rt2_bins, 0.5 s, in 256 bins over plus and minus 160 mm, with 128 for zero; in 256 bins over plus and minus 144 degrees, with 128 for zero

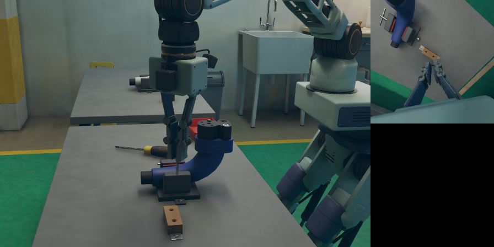R 557 407 175, 0 -2 -100, -76 65 -1, 8. Base. Camera 662 1175 476, -15 -94 -30, -99 15 2

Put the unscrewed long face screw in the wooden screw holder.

0 134 137 98 128 128 109 255 128 128 128
